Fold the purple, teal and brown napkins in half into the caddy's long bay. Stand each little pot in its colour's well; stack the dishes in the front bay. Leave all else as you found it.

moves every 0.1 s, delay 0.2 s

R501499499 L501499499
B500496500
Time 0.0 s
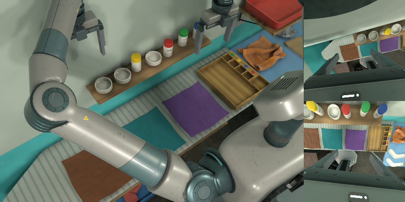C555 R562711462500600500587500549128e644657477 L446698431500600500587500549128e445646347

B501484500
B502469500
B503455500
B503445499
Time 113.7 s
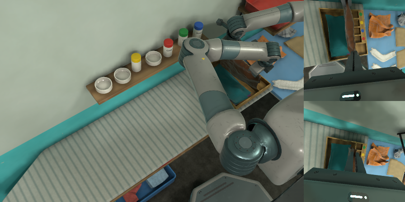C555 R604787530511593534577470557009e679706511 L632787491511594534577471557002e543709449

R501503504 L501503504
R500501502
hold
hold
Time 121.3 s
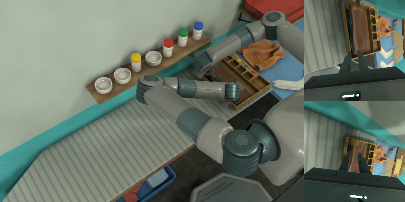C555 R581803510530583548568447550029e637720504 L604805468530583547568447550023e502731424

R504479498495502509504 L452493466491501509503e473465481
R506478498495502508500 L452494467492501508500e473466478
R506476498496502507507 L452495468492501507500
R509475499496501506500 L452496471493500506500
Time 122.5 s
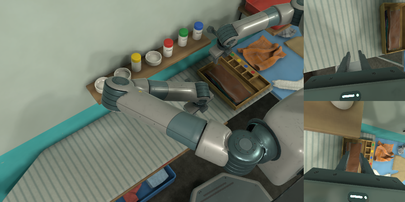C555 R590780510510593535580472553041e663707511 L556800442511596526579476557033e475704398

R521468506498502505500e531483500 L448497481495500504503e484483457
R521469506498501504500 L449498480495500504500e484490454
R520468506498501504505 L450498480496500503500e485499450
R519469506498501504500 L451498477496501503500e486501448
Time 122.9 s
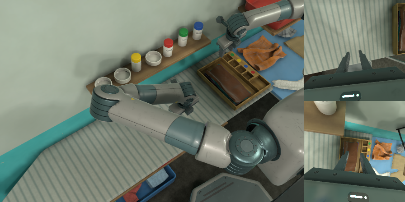C555 R596770512506595532582477552046e674701512 L539800436507598520580482557036e469697383

R518470505498502504500 L453497475497501503503e489500449
R516471504498501504500 L455497471497500503500e491507446
R515472504497501504504 L456497469497500504500e493509446
R514472504498501504500 L457497468e496507446
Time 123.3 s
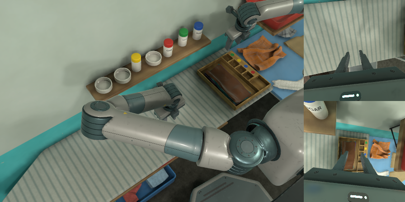C555 R602760514502595530584482552051e684696511 L523799430504599516581487557039e464697366

R513472503498501503500 L457497467498500503500
R513472503498502503500 L458497468498500503500
R513473503498502504503 L458497467497499503503e502510448
R513474503498502504500 L457497467497499503500e504510449
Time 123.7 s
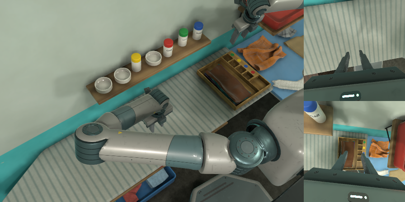C555 R606751516498596527585487551055e692693510 L509798420501599514582491557039e462698348

R512474504498501504500 L457497467498499503500
R512473503498501504500 L457497467498500503500
R511475503498501504504 L458497467498500503503
R511476503499502503500 L459497468
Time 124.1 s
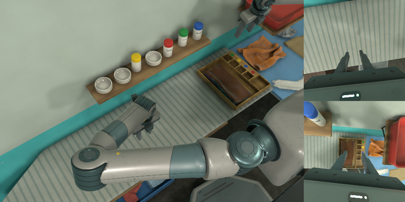C555 R610743517494597525586492550058e698690508 L495798410499599511581495558042e463701330

R510477503499502503500 L461497470499499503500
R509480502499501503500 L465498473
R508482502499501503500 L470498476499499502500
R507485501 L475498481
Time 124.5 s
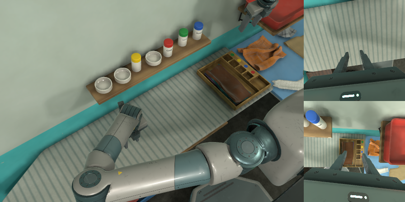C555 R613735518491597524587496549062e702687506 L481797400496599509581498558045e466703315

R505488501 L481497485
R504491501500501501500 L486498489
L491498492
L495499495500500501500
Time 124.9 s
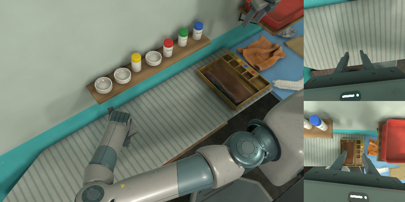C555 R615730518489597523588499548062e705686505 L472797394495599509581499559045e469704307

hold
hold
hold
hold
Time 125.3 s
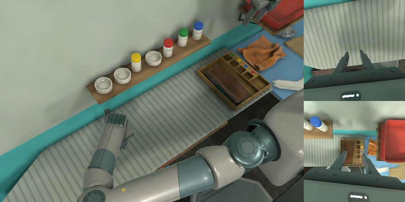C555 R615729519488597523588499547062e706685505 L470796392494599509581500559045e470704304

hold
R502499500 L502498501
R503499500
hold
L502499500
L502499500
hold
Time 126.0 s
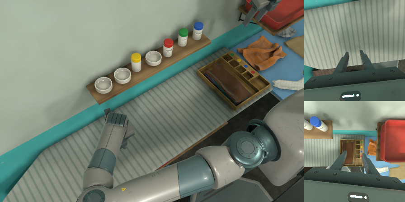C555 R616729519488597523588499547062e706685505 L470796392494599509581500559045e470704305

hold
hold
B500508503
B501521508
B502536514
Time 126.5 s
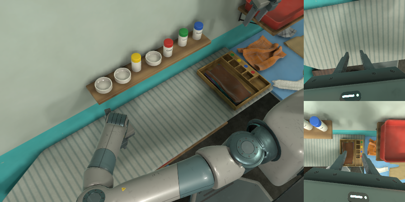C555 R616729519488597523588499547062e706685505 L470796392494599509581500559045e470704305

B502548519
B502558524
B503562526
B503561525
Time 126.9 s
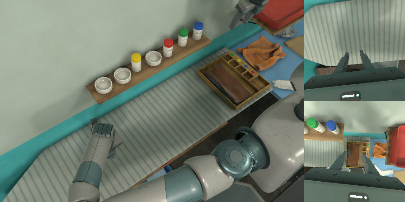C555 R590729509487597522585500552062e681685500 L452796375493599508578500563045e456704287

B502556523
B501548520
B501536515
B501521509
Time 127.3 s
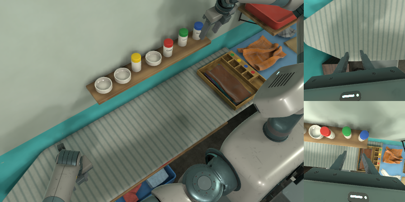C555 R561729496486597522582499557062e657685494 L431797353493599508574499568045e443704269

hold
hold
hold
hold
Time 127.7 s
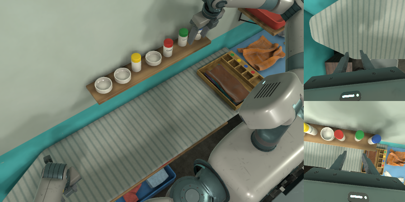C555 R552729491486597521581499559062e644686490 L425797345493599508572499569045e437704259

hold
hold
hold
hold
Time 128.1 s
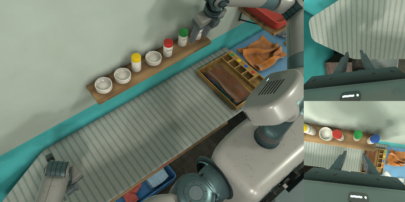C555 R553729491485597521581499559062e644685490 L426796346493599508572500569045e437704259

hold
hold
hold
hold
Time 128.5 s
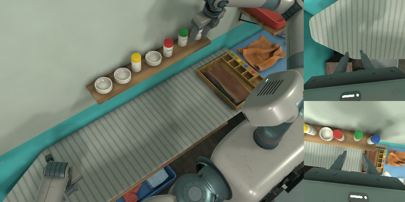C555 R553729491485597521581499559062e644685490 L425796346493599508572500569045e437704259

R500499501
R499499504
R497500508
R495500512
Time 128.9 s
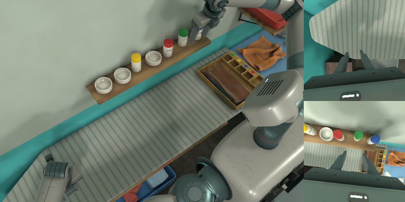C555 R552729492485597521581499559062e644685490 L425796346493599508572500569045e437704259

R492501517
R490502521
R488504524
R488505524
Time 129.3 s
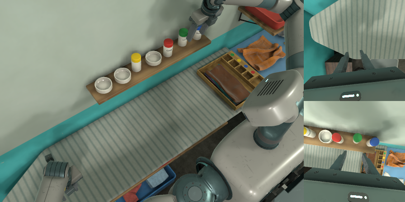C555 R550729496485597521581499559062e642686490 L425796346493599508572500569045e437704259

R488507523
R489508521500500501500
R490509519
R491511516
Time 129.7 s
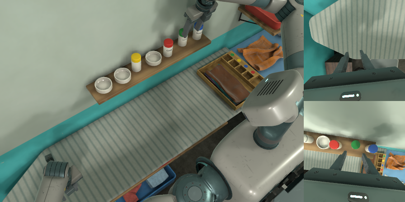C555 R546731503485597521581500559062e639687491 L425796346493599508572500569045e437704259

R492515513
R493519512
R494522510
R495524508e496508501
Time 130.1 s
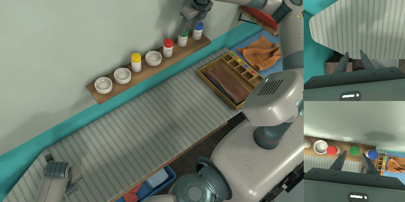C555 R543735509485597520581500559062e636689492 L425796346493599508572500569045e437704259

R497523506e497508501
R498519503
R499514502
R500509501
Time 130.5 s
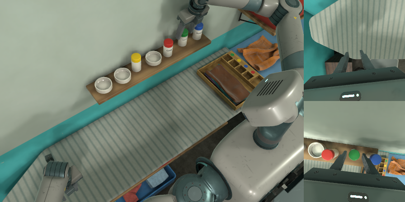C555 R541743511485597521581500559062e635692492 L425796346493599508572500569045e437705259

hold
R501502500
hold
hold
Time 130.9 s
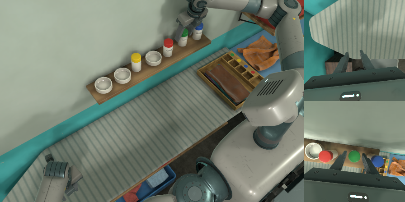C555 R540746512485597521581500559062e635694492 L425796346493599508572500569045e437704259

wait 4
R501499499
hold
hold
R501499499500500500496
hold
R501499500500500500496
hold
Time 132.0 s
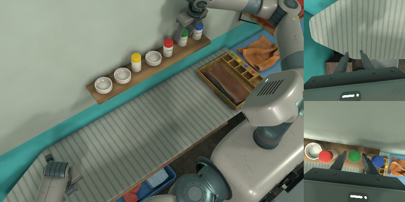C555 R540746512485597521581500559058e635694492 L425796346493599508572500569045e437704259

R501499500500500500496
hold
R502499499500500500496
hold
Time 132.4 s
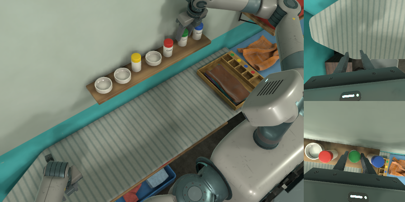C555 R540746512485597521581500559050e634694492 L425796346493599508572500569045e437704259

R502499499500500500496
hold
R501499500500500500496
hold
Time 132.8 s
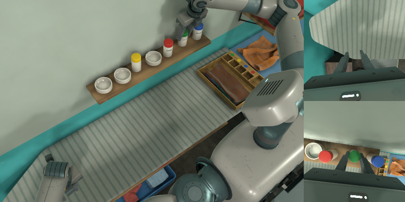C555 R540746512485597521581500559042e635694492 L425796346493599508572500569045e437704259

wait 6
R502497499
R502494498
R504489497501500501500
R506485496
R510487493
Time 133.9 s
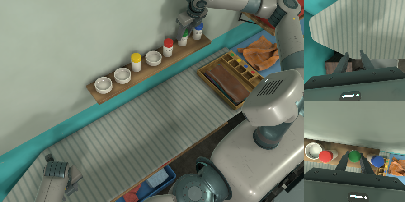C555 R540746512485597521581500559041e634694492 L425796346493599508572500569045e437704259

R515491488
R523497480500501500500
R531500473500502500500
R539501467499503500500
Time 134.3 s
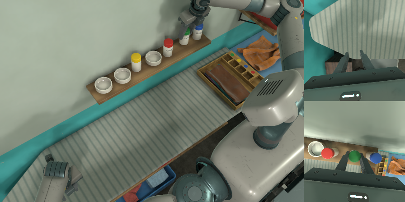C555 R542742510484596522581500559041e637693492 L425796346493599508572500569045e437704259

R543502467499504500500
R541504475499504500500
R536506485499504500500
R532510497499504500500e527504493
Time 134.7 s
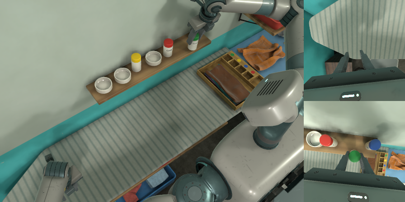C555 R553742501485596522582500557041e647694490 L425796346493599508572500569045e437704259

R531514506499505500500e528505492
R533519513500505500500
R537523517500505500500
R539527520500505500500
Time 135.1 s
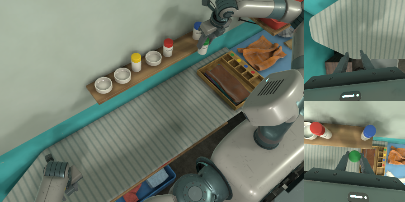C555 R563745498486596522585501553041e657695488 L425796346493599508572500569045e437704259

R541530522500506500500
R541533524500506500500
R541533525501506500500
R539534525501506499500
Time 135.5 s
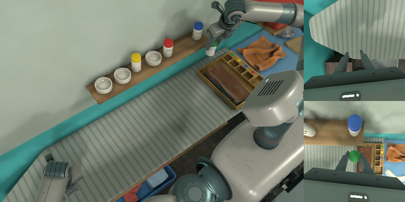C555 R575754504487597523588501548041e668699484 L425796346493599508572500569045e437704259

R538533525501506499500
R535532524500506500500
R533531524500506500500
R530529526500506500500e515504491
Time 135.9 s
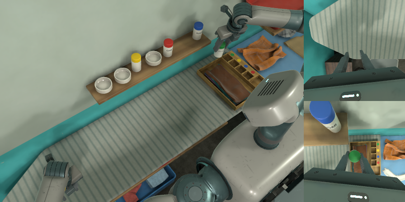C555 R588765512489596524591500542041e678704479 L426796346493599508572500569045e437704259

R527529528501506500500
R525529530501506500500
R523530531501506500500
R521530533500505500500
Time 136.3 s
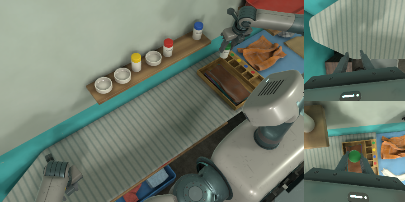C555 R597775520490597524593500536041e684706475 L426796346493599508572500569045e437704259

R519531533500504500500
R518531533500503500500
R517532531501503500500
R516531530
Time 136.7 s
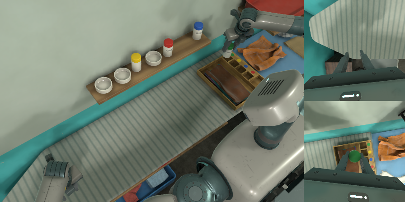C555 R604785531492597524595500530041e685708475 L426796346493599508572500569045e437704259

R515531527
R512528524
R510525520
R508520516
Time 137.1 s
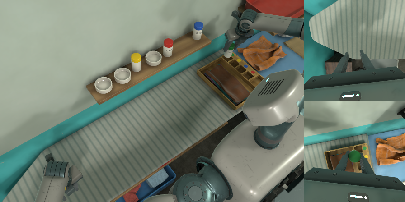C555 R610796541493597525596500528041e682711476 L426796346493599508572500569045e437704259

R506516513
R504511509
R503507505
R502503502
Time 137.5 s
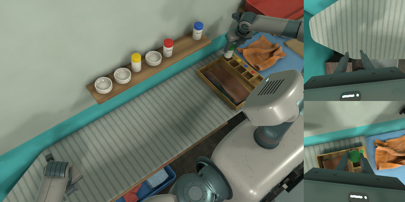C555 R612803547492597525596500528041e680714477 L426796346493599508572500569045e437704259

hold
hold
hold
hold
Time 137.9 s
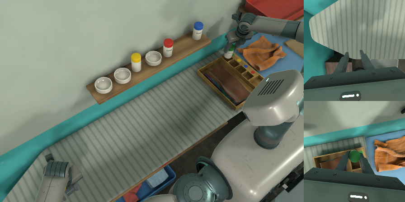C555 R613806548493596525596500528041e679715478 L426796346493599508572500569045e437704259

hold
hold
R499498499
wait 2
R500499499
R500501497e496497503
R500502497e496498503
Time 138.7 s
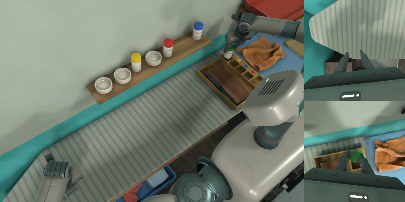C555 R613805548493596525596500528041e679715478 L426796346493599508572500569045e437704259

R500502497
R501502498499500500500
R501503499
R501505499
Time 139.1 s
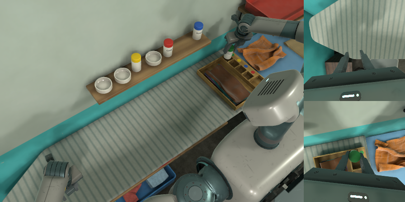C555 R612806548493596525596500528041e679714478 L426796346493599508572500569045e437704259

R501506499
R501507499
R501506499
R500506499
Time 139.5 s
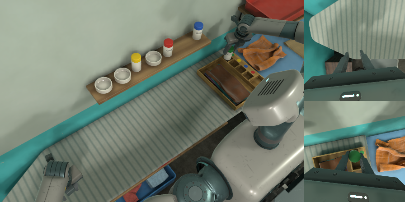C555 R613809548493597524596500528041e678715478 L426796346493599508572500569045e437704259

R500506499
R500506499
R500506499
R500506499
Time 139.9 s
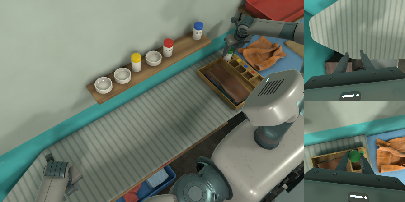C555 R613811548493597524596500528041e678716478 L426796346493599508572500569045e437704259

R500506499
R501507499
R501507499
R501506499
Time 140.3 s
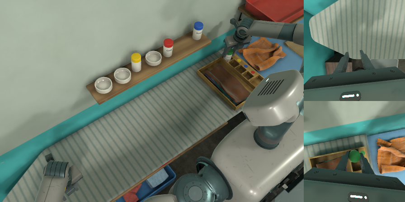C555 R612813548493597524596500528041e677717479 L426796346493599508572500569045e437704259

R500499499
hold
hold
hold
